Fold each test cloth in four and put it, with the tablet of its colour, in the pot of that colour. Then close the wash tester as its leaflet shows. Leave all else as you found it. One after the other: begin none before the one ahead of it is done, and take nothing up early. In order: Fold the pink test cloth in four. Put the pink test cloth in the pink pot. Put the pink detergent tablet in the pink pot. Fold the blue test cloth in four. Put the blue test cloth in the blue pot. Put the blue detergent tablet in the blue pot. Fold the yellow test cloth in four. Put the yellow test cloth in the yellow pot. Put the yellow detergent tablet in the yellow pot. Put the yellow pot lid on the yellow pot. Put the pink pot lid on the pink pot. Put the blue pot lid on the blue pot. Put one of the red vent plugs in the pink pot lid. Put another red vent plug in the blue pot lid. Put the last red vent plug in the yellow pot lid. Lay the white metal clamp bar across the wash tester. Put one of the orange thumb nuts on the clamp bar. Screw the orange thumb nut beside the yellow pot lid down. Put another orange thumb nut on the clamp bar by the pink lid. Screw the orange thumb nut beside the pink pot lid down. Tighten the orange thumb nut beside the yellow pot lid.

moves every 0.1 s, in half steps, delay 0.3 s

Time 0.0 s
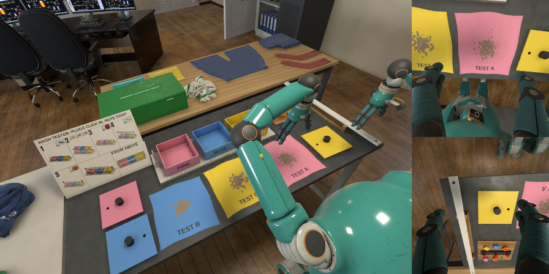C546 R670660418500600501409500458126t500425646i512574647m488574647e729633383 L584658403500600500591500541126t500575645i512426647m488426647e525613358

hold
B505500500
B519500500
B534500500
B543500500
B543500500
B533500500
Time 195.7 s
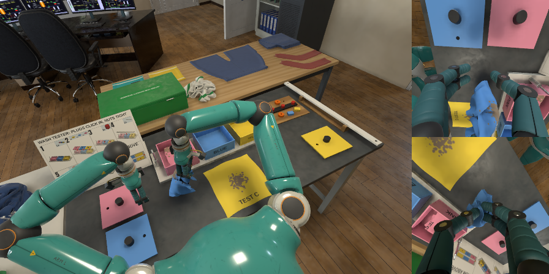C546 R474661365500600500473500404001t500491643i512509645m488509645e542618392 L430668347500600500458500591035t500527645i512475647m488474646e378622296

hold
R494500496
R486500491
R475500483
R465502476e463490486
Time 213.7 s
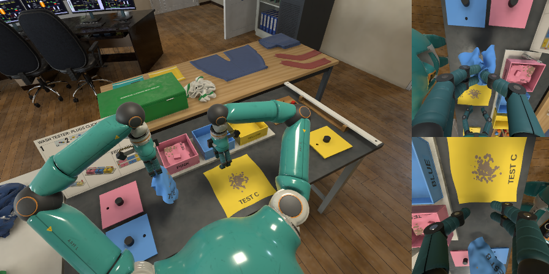C546 R506665379500600500542500409036t500473646i512526647m488526647e577627392 L449639354500600500457500590000t500509644i512493645m488491645e394607310

hold
hold
hold
hold
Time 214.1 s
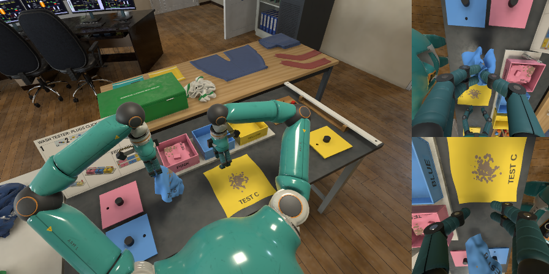C546 R506665379500600500542500409036t500473646i512526647m488526647e577627392 L449639354500600500457500590000t500509644i512493645m488491645e394607310

hold
hold
hold
hold
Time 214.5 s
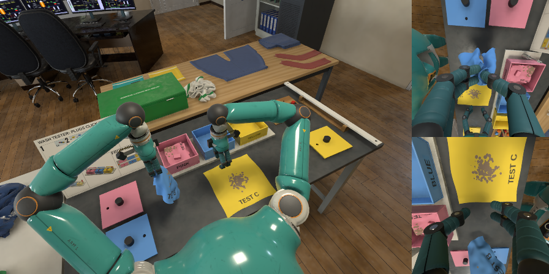C546 R506665379500600500542500409036t500473646i512526647m488526647e577627392 L449639354500600500457500590000t500509644i512493645m488491645e394607310

hold
hold
hold
hold
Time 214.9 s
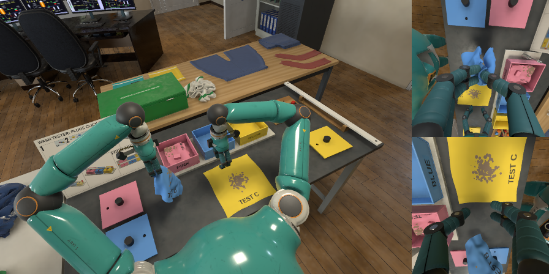C546 R506665379500600500542500409036t500473646i512526647m488526647e577627392 L449639354500600500457500590000t500509644i512493645m488491645e394607310

hold
hold
hold
hold
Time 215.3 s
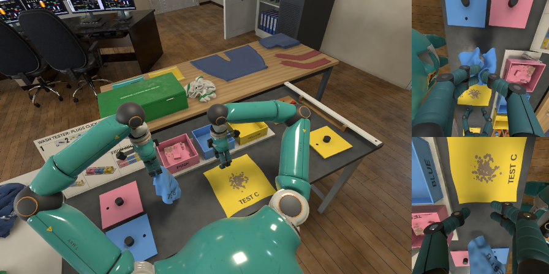C546 R506665379500600500542500409036t500473646i512526647m488526647e577627392 L449639354500600500457500590000t500509644i512493645m488491645e394607310

hold
hold
hold
hold
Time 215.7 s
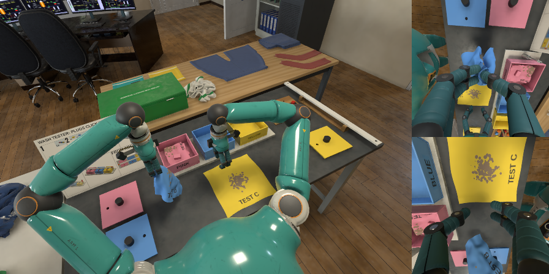C546 R506665379500600500542500409036t500473646i512526647m488526647e577627392 L449639354500600500457500590000t500509644i512493645m488491645e394607310

hold
hold
hold
hold
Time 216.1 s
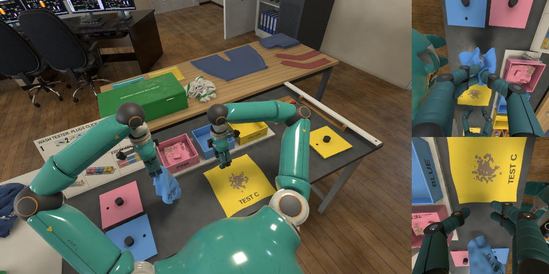C546 R506665379500600500542500409036t500473646i512526647m488526647e577627392 L449639354500600500457500590000t500509644i512493645m488491645e394607310

hold
hold
hold
hold
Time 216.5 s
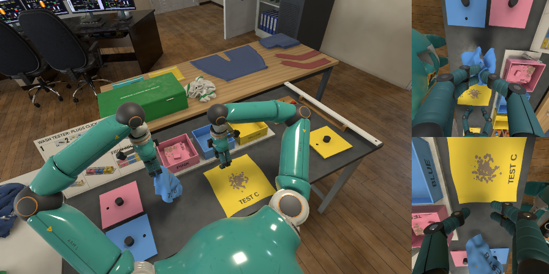C546 R506665379500600500542500409036t500473646i512526647m488526647e577627392 L449639354500600500457500590000t500509644i512493645m488491645e394607310

hold
hold
hold
hold
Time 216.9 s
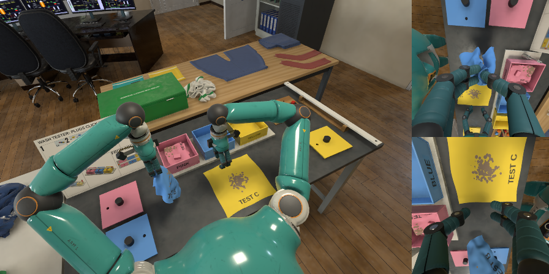C546 R506665379500600500542500409036t500473646i512526647m488526647e577627392 L449639354500600500457500590000t500509644i512493645m488491645e394607310

hold
hold
hold
hold
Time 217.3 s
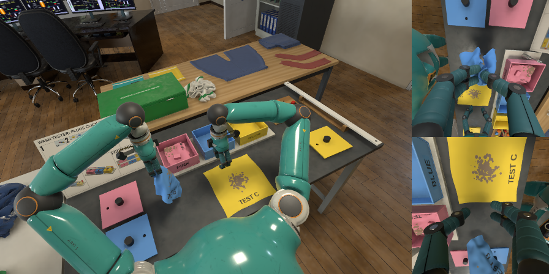C546 R506665379500600500542500409036t500473646i512526647m488526647e577627392 L449639354500600500457500590000t500509644i512493645m488491645e394607310

hold
hold
hold
hold
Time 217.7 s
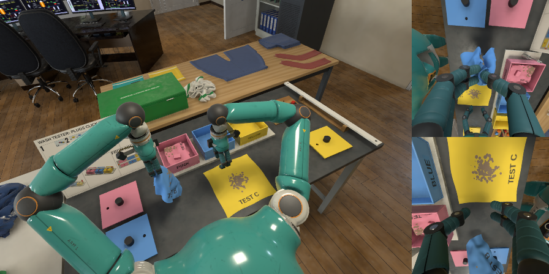C546 R506665379500600500542500409036t500473646i512526647m488526647e577627392 L449639354500600500457500590000t500509644i512493645m488491645e394607310

hold
hold
hold
hold
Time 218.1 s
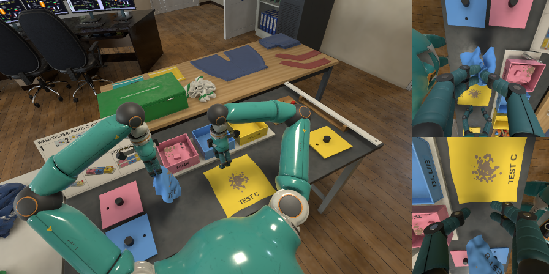C546 R506665379500600500542500409036t500473646i512526647m488526647e577627392 L449639354500600500457500590000t500509644i512493645m488491645e394607310

hold
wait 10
L508500504
L518500511
L531500517
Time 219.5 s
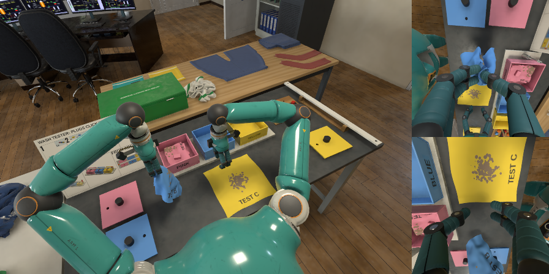C546 R506665379500600500542500409036t500473646i512526647m488526647e577627392 L449639354500600500457500590000t500509644i512493645m488491645e394607310

L545500524
L553502529
L555502531e544488534
L551504530e545488530
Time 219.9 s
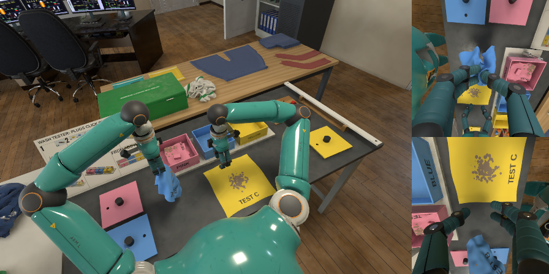C546 R506665379500600500542500409036t500473646i512526647m488526647e577627392 L454639356500600500457500590000t500509644i512493645m488491645e399606315

L547504526
L541506524
L535506522
L529506517
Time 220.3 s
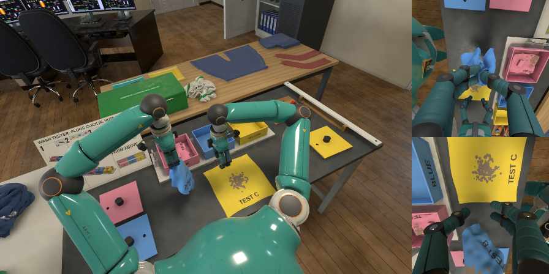C546 R506665379500600500542500409036t500473646i512526647m488526647e577627392 L465640363500600500457500590000t500509644i512493645m488491645e409603322

L523506513
L518508509
L512510507
L506514504
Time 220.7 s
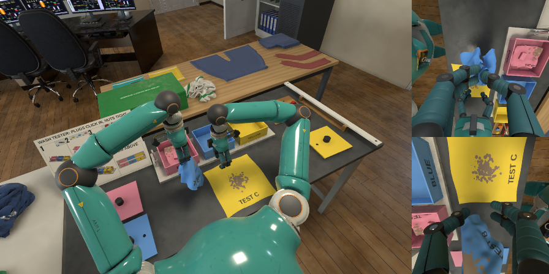C546 R506665379500600500542500409036t500473646i512526647m488526647e577627392 L473641367500600500457500590000t500509644i512493645m488491645e415603326

L502520502
L496532498
L490542496
L486544493
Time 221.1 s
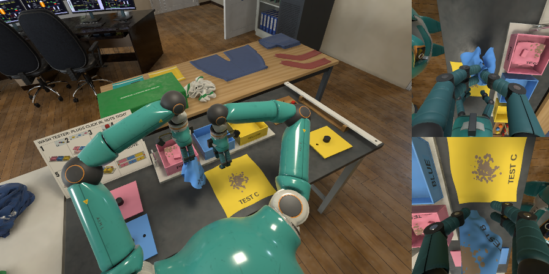C546 R506665379500600500542500409036t500473646i512526647m488526647e577627392 L475643368500600500457500590000t500509644i512493645m488491645e415605327

L484542493
L484538491
L480536489
L477534489
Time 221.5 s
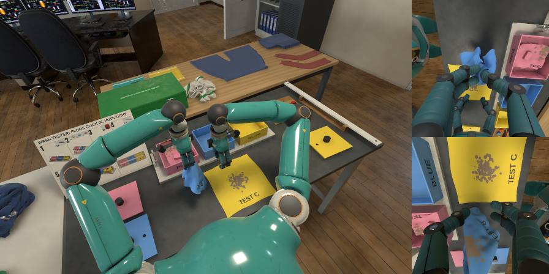C546 R506665379500600500542500409036t500473646i512526647m488526647e577627392 L473652367500600500457500590000t500509644i512493645m488491645e411608328

L475532489
L475532487498502500500
L471530487e471510483
L471530487500500500500
